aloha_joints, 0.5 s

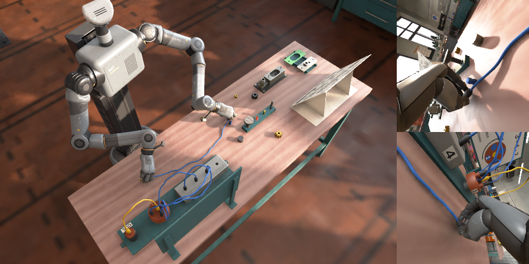R joints 8 35 -42 108 -19 -104 68, 472 -296 884, -16 -45 -88, 81 -56 14, 9, tips 14 37 123, 25 63 124, 6 61 124, -13 40 58. L joints 41 52 -72 95 8 -82 77, 606 287 884, 0 49 -87, -95 -27 -15, 7, tips 14 -30 123, 24 -55 126, 6 -53 123, -14 -42 56. Torso joints 734. Base. Camera 1113 -618 2282, -35 42 -83, 79 61 -3
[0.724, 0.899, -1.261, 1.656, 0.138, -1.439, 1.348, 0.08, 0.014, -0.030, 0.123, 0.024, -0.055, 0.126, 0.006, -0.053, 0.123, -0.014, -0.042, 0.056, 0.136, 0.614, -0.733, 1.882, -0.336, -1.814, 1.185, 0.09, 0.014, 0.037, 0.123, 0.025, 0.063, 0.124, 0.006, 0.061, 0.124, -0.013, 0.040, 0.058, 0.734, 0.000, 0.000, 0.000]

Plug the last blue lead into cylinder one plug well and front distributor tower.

[0.711, 1.036, -1.102, 1.872, 0.273, -1.427, 1.309, 0.00, 0.020, -0.054, 0.115, 0.023, -0.037, 0.119, 0.006, -0.045, 0.119, -0.013, -0.042, 0.057, 0.119, 0.615, -0.637, 2.053, -0.335, -1.871, 1.229, 0.00, 0.017, 0.052, 0.118, 0.024, 0.054, 0.122, 0.006, 0.053, 0.121, -0.013, 0.042, 0.057, 0.734, 0.000, 0.000, 0.000]
